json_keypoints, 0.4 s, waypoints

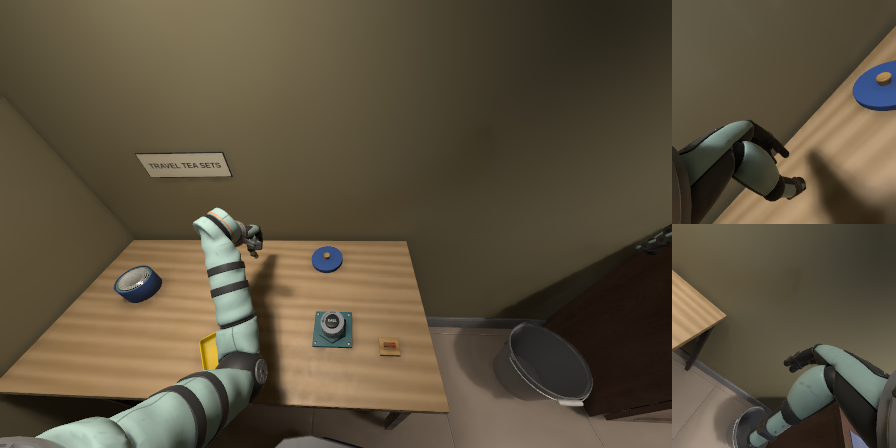R 424 -374 339, 0 0 -100, 100 0 0, 81, tips 13 -10 103, 18 89 104, 3 90 105. L 552 353 103, 0 1 -100, -99 -16 0, 19, tips 13 -17 104, 13 -61 105, 5 -36 62. Base. Camera 170 17 602, 72 17 -68, 20 -98 -4
{"right": {"points": [424.4, -374.3, 459.1, 373.5, -374.5, 339.3, 474.1, -374.4, 338.8], "thumb": [12.6, -10.3, 103.3], "index": [17.8, 89.0, 104.3], "middle": [3.4, 89.6, 105.3]}, "left": {"points": [552.3, 352.0, 222.9, 532.7, 350.3, 102.9, 571.3, 356.5, 102.9], "thumb": [12.7, -17.1, 104.3], "index": [13.0, -61.3, 105.1], "middle": [4.9, -36.4, 62.1]}, "base": [0.0, 0.0, 0.000]}

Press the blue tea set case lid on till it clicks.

{"right": {"points": [424.7, -374.5, 458.9, 373.8, -374.8, 339.1, 474.4, -374.6, 338.7]}, "left": {"points": [606.7, 215.2, 221.1, 587.2, 217.4, 101.2, 625.3, 214.0, 101.0], "thumb": [12.6, -17.5, 104.4], "index": [12.9, -61.4, 105.0], "middle": [4.8, -36.5, 62.1]}, "base": [0.1, 0.0, 0.000]}
